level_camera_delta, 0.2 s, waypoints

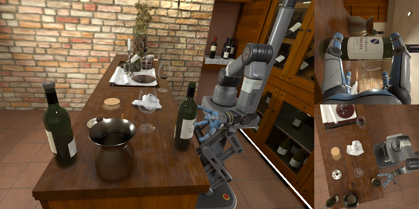R 196 379 593, -95 0 -30, -21 -70 68, 126, tips 0 -73 123, 73 0 123, 0 73 123, -73 0 123. Camera 1432, 3 46 89, 100 -7 0

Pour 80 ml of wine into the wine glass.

R498503501500500500500t500500500i500500500m500500500r500500500
